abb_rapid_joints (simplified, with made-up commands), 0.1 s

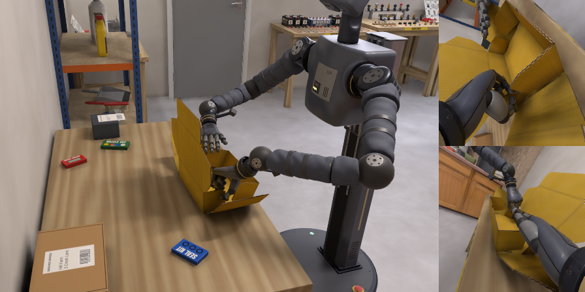R joints 28 43 -43 96 106 -48 -57, 482 -92 56, 1 49 -87, 31 83 47, 28, tips 55 103 75, 26 140 101, 4 152 104, -17 145 97, -40 123 85. L joints 51 52 -70 102 64 -38 -41, 561 169 46, 47 9 -88, -19 98 -1, 0, tips 18 -37 106, 19 -51 107, 6 -46 63, -10 -43 55, -22 -42 51. Torso joints 680. Base. Camera 928 1199 778, -30 -84 -45, -95 32 4
T_ROB_R: MoveAbsJ [27.7,43.2,-42.8,96.3,106.0,-48.3,-56.8], v10, fine, tool0;
T_ROB_R: g_MoveTo 27.7;
T_ROB_R: Set_thumb [55.1,103.5,74.9];
T_ROB_R: Set_index [26.5,140.2,101.1];
T_ROB_R: Set_middle [4.3,152.2,103.9];
T_ROB_R: Set_ring [-17.2,145.0,97.4];
T_ROB_R: Set_little [-39.9,122.9,84.8];
T_ROB_L: MoveAbsJ [51.0,51.8,-70.3,102.1,64.0,-37.6,-40.7], v10, fine, tool0;
T_ROB_L: g_MoveTo 0.0;
T_ROB_L: Set_thumb [17.8,-37.0,105.9];
T_ROB_L: Set_index [19.3,-51.1,106.8];
T_ROB_L: Set_middle [6.3,-45.6,62.5];
T_ROB_L: Set_ring [-10.2,-43.4,55.4];
T_ROB_L: Set_little [-22.0,-42.0,50.7];
Set_torso [680.4];
Set_base [0.0,0.0,0.0];

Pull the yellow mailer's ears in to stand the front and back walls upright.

T_ROB_R: MoveAbsJ [27.7,41.0,-43.3,91.6,107.2,-49.2,-61.2], v200, fine, tool0;
T_ROB_R: g_MoveTo 27.3;
T_ROB_R: Set_thumb [55.2,103.4,74.9];
T_ROB_R: Set_index [26.8,143.0,96.9];
T_ROB_R: Set_middle [4.3,151.6,103.5];
T_ROB_R: Set_ring [-17.2,145.2,97.2];
T_ROB_R: Set_little [-40.0,122.5,85.5];
T_ROB_L: MoveAbsJ [50.7,51.7,-70.6,101.5,64.1,-37.5,-40.9], v60, fine, tool0;
T_ROB_L: g_MoveTo 0.4;
T_ROB_L: Set_thumb [21.2,-52.0,96.7];
T_ROB_L: Set_index [21.7,-40.0,100.4];
T_ROB_L: Set_middle [6.3,-46.0,63.7];
T_ROB_L: Set_ring [-10.5,-42.8,55.6];
T_ROB_L: Set_little [-21.5,-42.0,50.7];
Set_torso [679.4];
